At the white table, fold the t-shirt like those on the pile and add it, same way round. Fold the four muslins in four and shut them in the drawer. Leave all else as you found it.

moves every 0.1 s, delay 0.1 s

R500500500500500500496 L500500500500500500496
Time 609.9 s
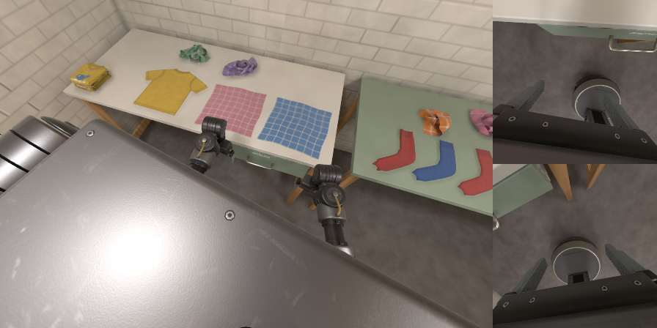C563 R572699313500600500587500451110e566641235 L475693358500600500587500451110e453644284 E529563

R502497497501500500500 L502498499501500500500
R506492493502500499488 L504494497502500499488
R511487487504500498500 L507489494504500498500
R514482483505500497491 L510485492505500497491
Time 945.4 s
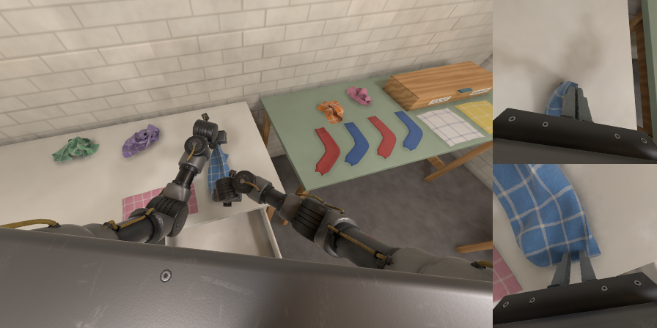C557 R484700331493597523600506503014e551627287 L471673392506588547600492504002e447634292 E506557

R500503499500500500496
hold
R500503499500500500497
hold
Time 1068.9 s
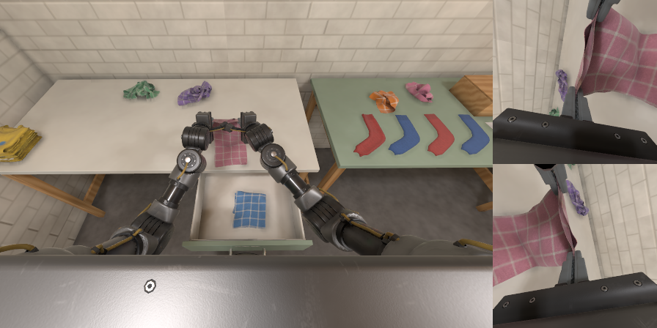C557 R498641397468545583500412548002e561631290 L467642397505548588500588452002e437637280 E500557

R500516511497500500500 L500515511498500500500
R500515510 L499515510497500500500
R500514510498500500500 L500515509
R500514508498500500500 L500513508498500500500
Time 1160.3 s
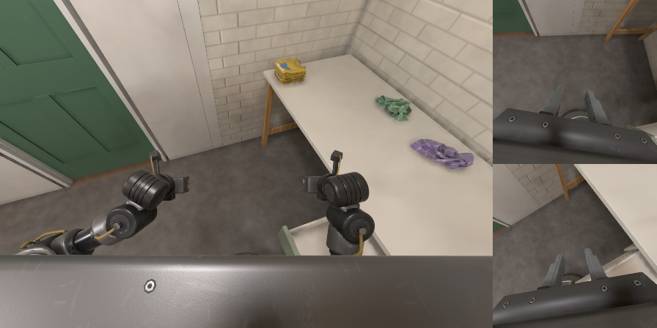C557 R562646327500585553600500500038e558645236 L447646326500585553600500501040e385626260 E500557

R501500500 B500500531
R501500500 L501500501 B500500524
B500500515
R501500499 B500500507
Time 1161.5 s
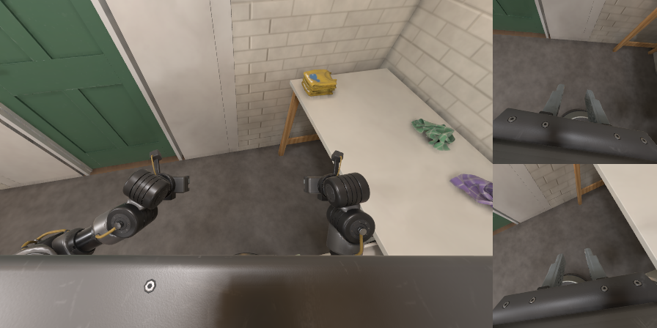C557 R562646326500585553600500500038e558645238 L447646326500585553600500501040e386626265 E500557

B550500499
B539500499
B527500499
B512500499
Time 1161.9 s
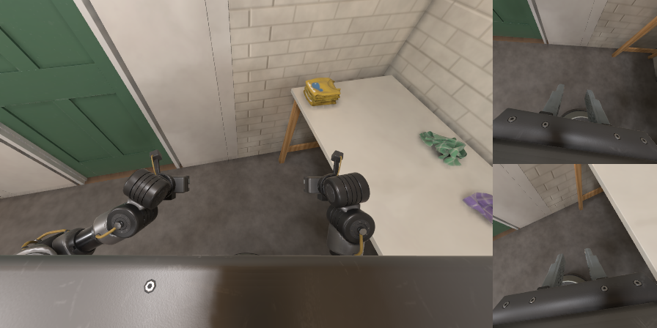C557 R562646326500585553600500500038e558645234 L447646326500585553600500501040e386626261 E500557

B503500497
B504500492
B509500484
B514500476
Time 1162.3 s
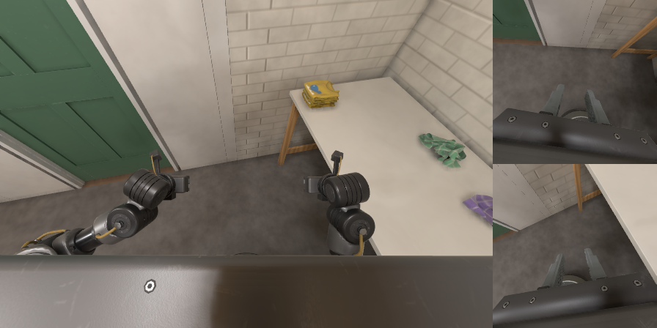C556 R562646327500584554600500500038e558645237 L447645327500584553600500501040e386626266 E500557

R501502504 B517499468
L501500502500501500500 B521499460
B524499455
B528499449
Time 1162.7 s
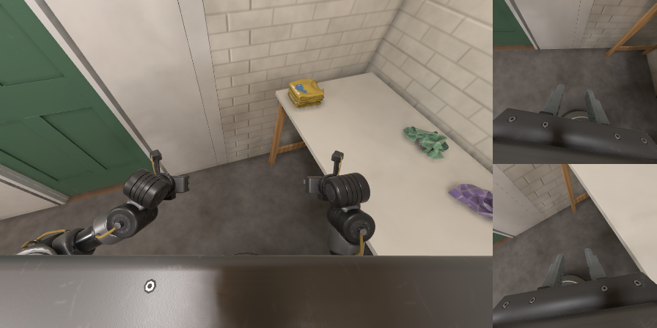C557 R562646326500585553600500500038e558645235 L447646327500585553600500500040e386626262 E500557

R501500501 L501501501 B531498442
R501501502 B534498436
B537498432
B540497429
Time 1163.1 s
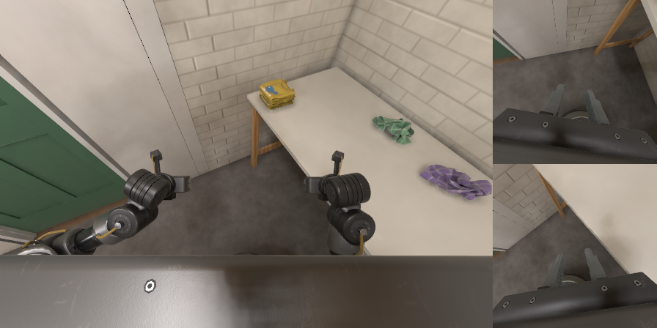C557 R563646326500585553600500500038e558645235 L448646327500585553600500500040e387626263 E500557

B541497425
B542497422
B543497421
R501500500500501500500 B545496418
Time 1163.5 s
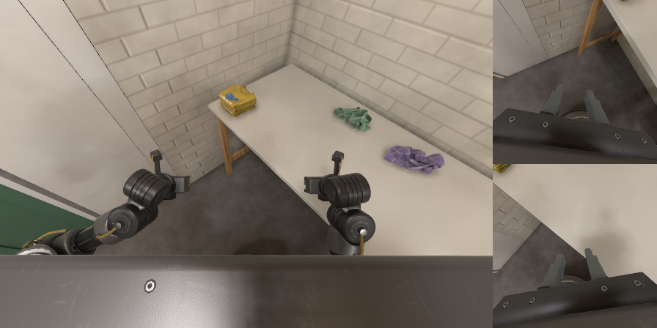C557 R563646326500585553600500500038e558645235 L448646327500585553600500500040e386626263 E500557

B545496417
B545496417
B545496419
L501499499 B545496418
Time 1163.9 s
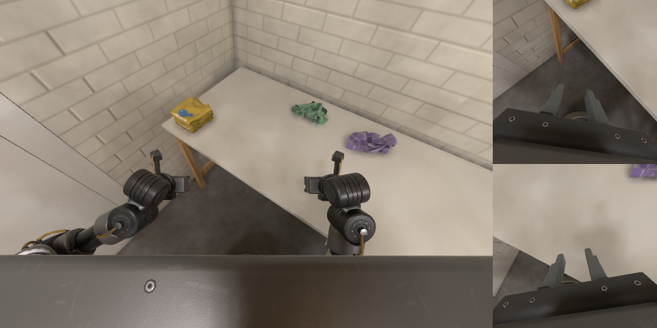C557 R563646326501585553600500499038e559645236 L448646327500585553600500500040e388626269 E500557

B543496422
B542496424
B542497425
B539497430
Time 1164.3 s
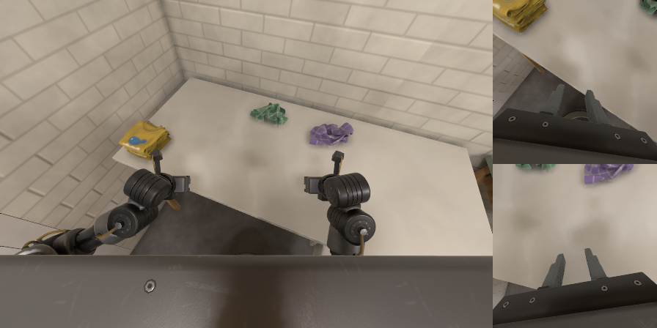C557 R563646326501585553600500499038e559645236 L448646327500585553600500500040e388626268 E500557

B537497432
B534497438
B531498445
L500499498 B528498450
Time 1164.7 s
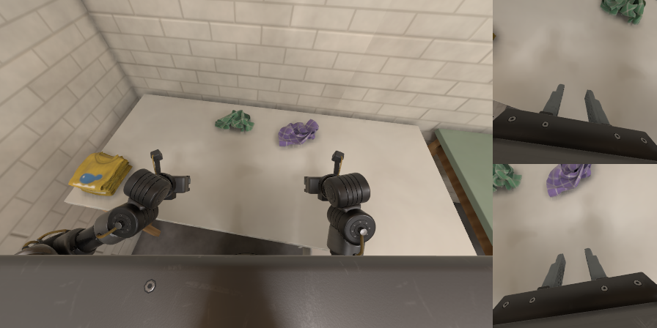C557 R563646326501585553600500499038e558645235 L448646327500585553600500500040e386626262 E500557

B525498454
B521498461
B518498468
R499500500 L499500499 B514499476
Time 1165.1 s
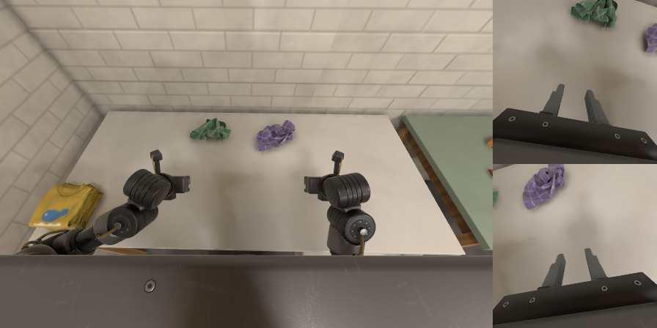C557 R563646326501585553600500499038e558645235 L448646326500585553600500500040e387626264 E500557

B510499482
R499499499500499500500 B505499488
hold
hold
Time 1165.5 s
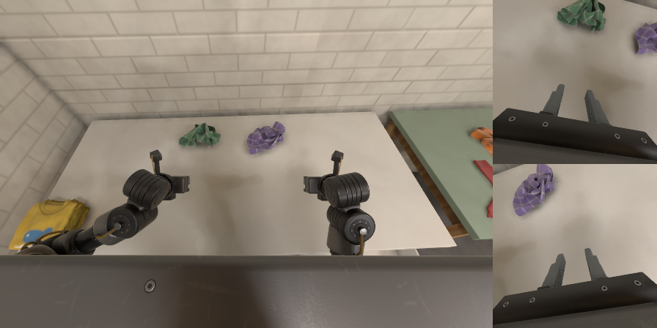C557 R562646326500585553600500500038e558645235 L447646326500585553600500500040e386626262 E500557

L500499499
hold
hold
hold
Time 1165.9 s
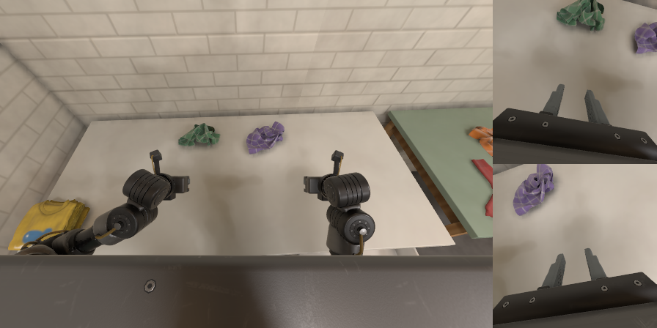C557 R562646327500585553600500500038e558645236 L447646327500585553600500500040e386626263 E500557

hold
L501500500 B500500500
L506500504
L512500509
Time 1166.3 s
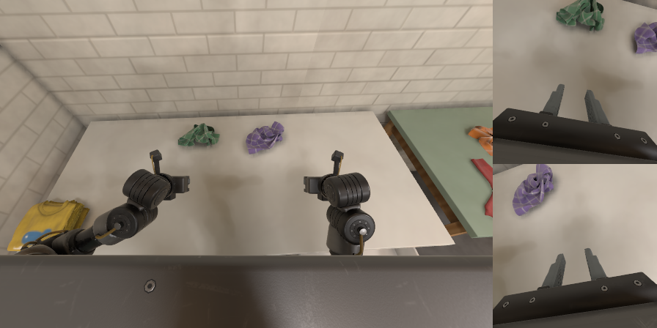C557 R562646327500585553600500500038e558645236 L448646327500585553600500500040e387626263 E500557

L518500514
L523501517500499500500
L527502520
L529503522
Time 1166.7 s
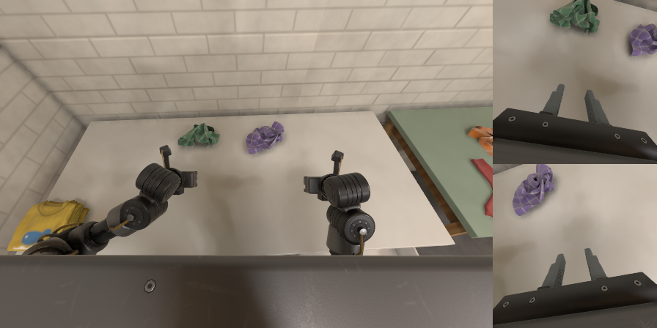C557 R562646326500585553600500500038e558645235 L456646333500585553600500501040e396629271 E500557

L529504522500499500500
L529504522
L528505522
L527506522
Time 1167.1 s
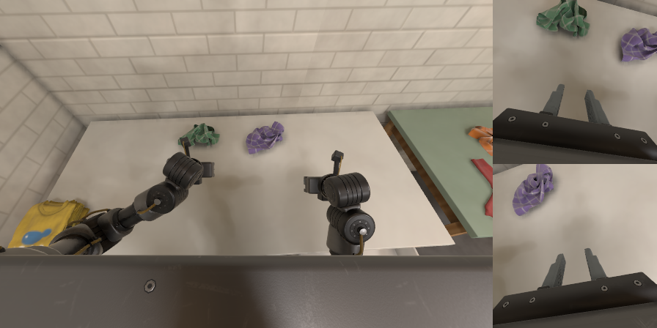C557 R562646326500585553600500500038e558645235 L468648342499585553600500502040e408631280 E500557

L527507521500499500500
L527506521
L527507522
L526508522
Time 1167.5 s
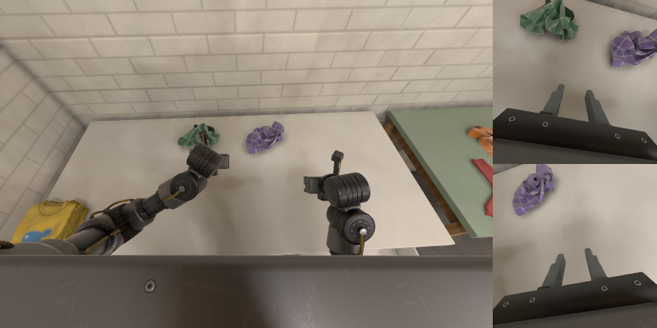C557 R562646326500585553600500500038e558645235 L479651351498585553600500503040e420632286 E500557

L526508521500499500500
L525508521
L525508522
L525510521500499499500
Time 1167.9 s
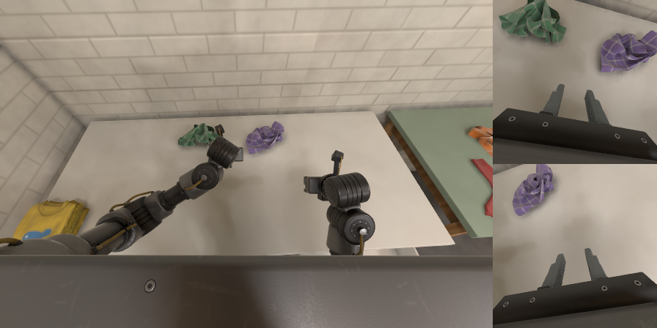C557 R562646326500585553600500500038e558645235 L488654360497585553600501504040e430631290 E500557

L525510522
L524510522499499500500
L523512521498499500500
L523514521497499499500
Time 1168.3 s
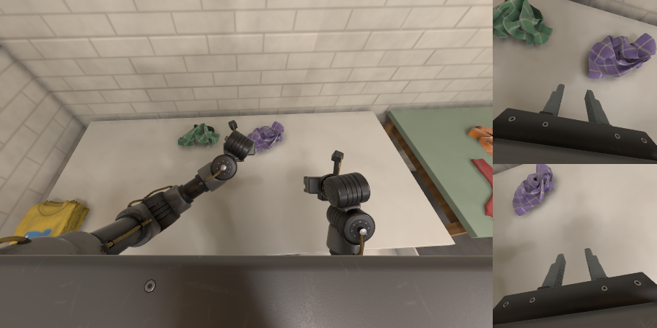C557 R562646326500585553600500500038e558645235 L500659370497586552600500505040e447629293 E500557

L522516522497499499500
L521517522497499500500
L520517520498499500500
L519516518498499500500
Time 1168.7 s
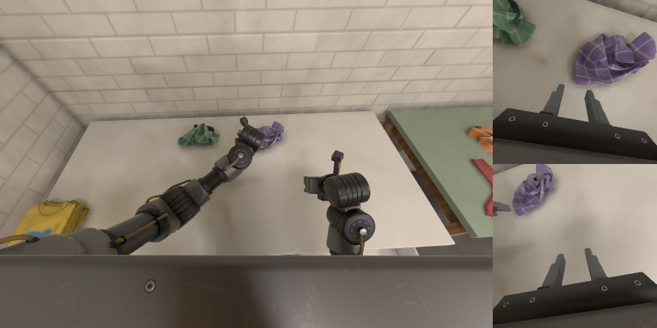C557 R562646326500585553600500500038e558645235 L509666379496588547600500507040e461624296 E500557

L515513514
L510509510499500499500
L505506505499500499500
hold
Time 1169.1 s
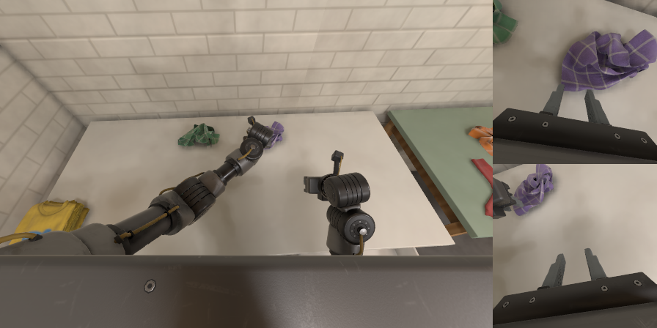C557 R562646326500585553600500500038e558645235 L514671384496589545600500508040e469619299 E500557

hold
hold
hold
Le496499503
L500499501e491498506
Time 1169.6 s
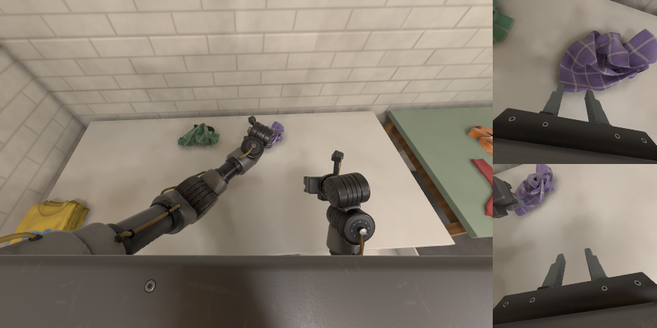C557 R562646326500585553600500500038e558645235 L515671384497589545600500508040e469619299 E500557

Le489498508
Le489497509
Le489496509
Le491494510
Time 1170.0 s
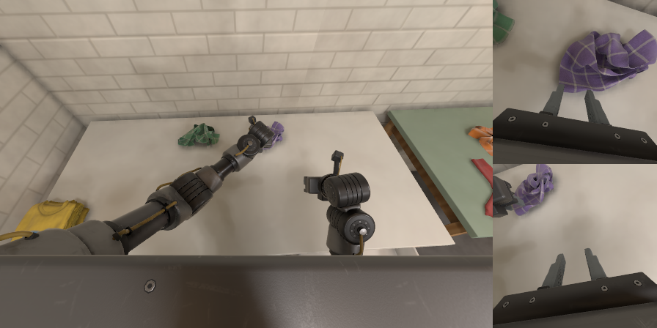C557 R562646326500585553600500500038e558645235 L515671385496589545600500508040e465618302 E500557

L499501500500500500500e492493510
L499501502500499500500e496492509
L500503504500498500500e502492507
L501504507501497500500
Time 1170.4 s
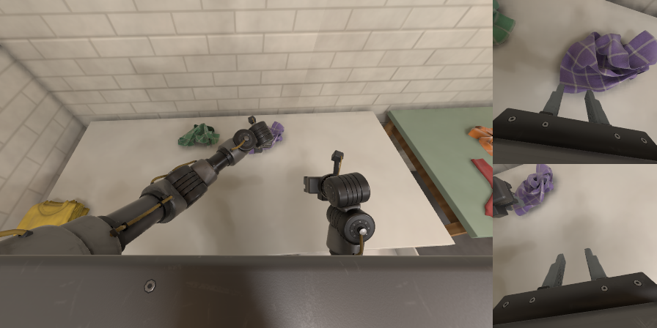C557 R562646326500585553600500500038e558645235 L515672385496589546600500509040e462614306 E500557

L501506508501496500500
L501508507502495500500
L500508506502494500500
L500509504
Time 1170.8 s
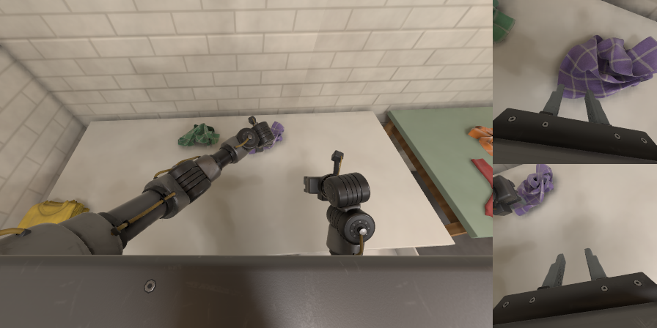C557 R562646326500585553600500500038e558645235 L515674388493588547599500514040e465612308 E500557

L500510502501498500500
L499511501
L500510500500500500497
L501508500500500500496
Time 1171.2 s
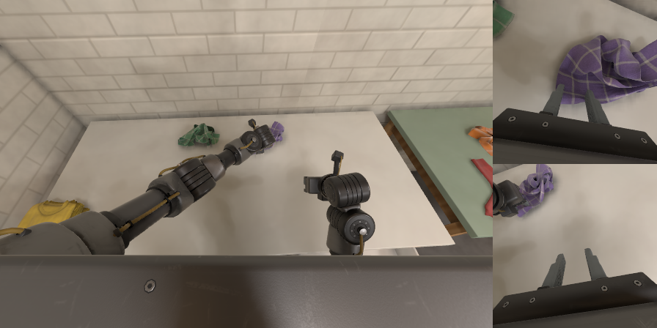C557 R562646326500585553600500500038e558645235 L515679389491587548598500518040e469610308 E500557

L500507500500500500509
hold
hold
L500500500
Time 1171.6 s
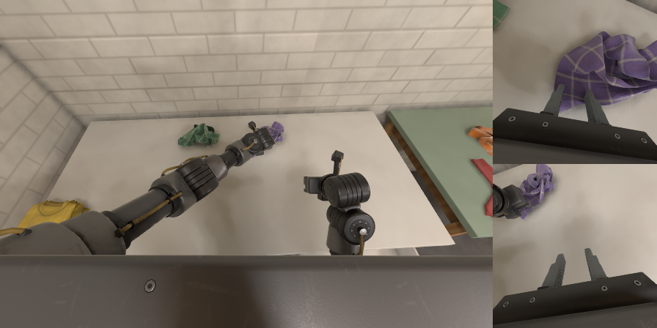C557 R562646326500585553600500500038e558645235 L515681389491587548598500518039e471609308 E500557

hold
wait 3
L500501500
L500502501
L500502501
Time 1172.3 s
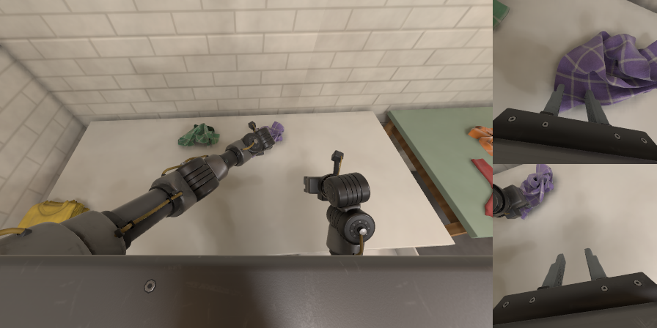C557 R562646326500585553600500500038e558645235 L515682390491587548598500518039e471609308 E500557

L500503501
L500503501
L500503501
L499504501500500500495
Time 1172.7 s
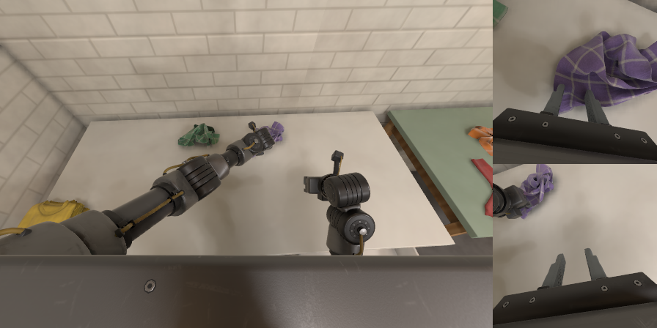C557 R562646327500585553600500500038e558645236 L515682390491587548598500518039e472608308 E500557

hold
hold
hold
hold
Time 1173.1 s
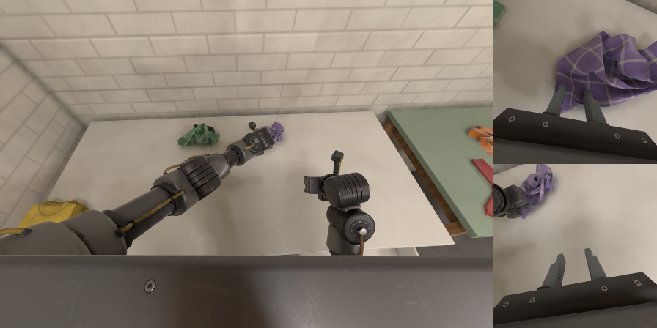C557 R562646327500585553600500500038e558645236 L515682391492587548598499518034e473608308 E500557

hold
L498504500500500501497
hold
L498504500
hold
L498504500499499500495
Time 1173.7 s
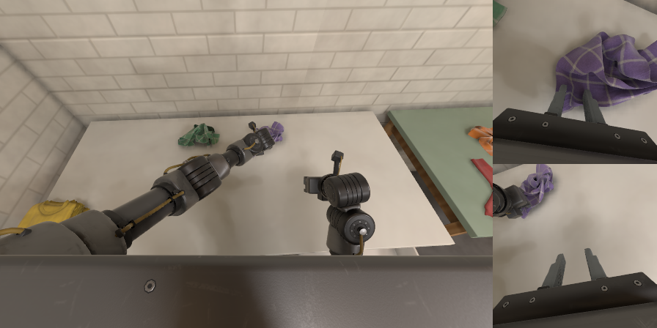C557 R562646327500585553600500500038e558645236 L515682391491587549598500518031e473608309 E500557

hold
hold
hold
L497504500499500501496
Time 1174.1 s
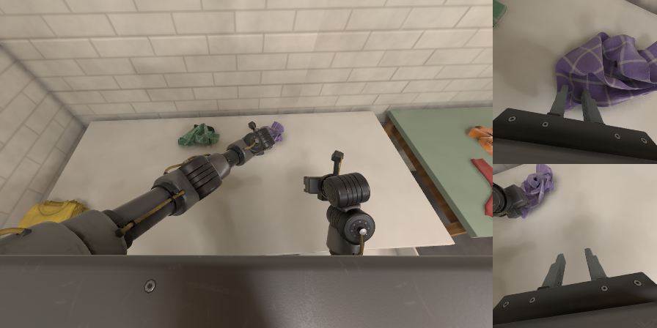C557 R562646327500585553600500500038e558645236 L515682391492587548598499519026e473608309 E500557

hold
hold
hold
L497505500500500501496
hold
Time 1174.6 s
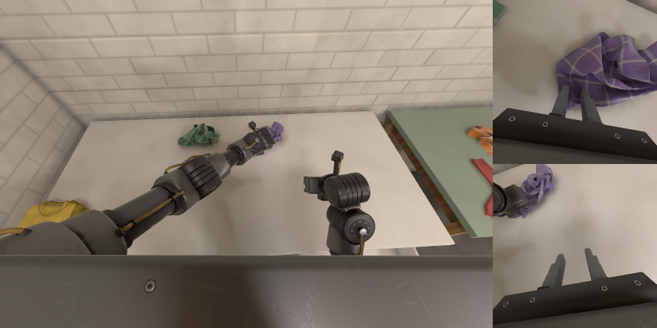C557 R562646327500585553600500500038e558645236 L515682391491587548598500518019e473607309 E500557

hold
L497504500
L497505500499500500495
hold
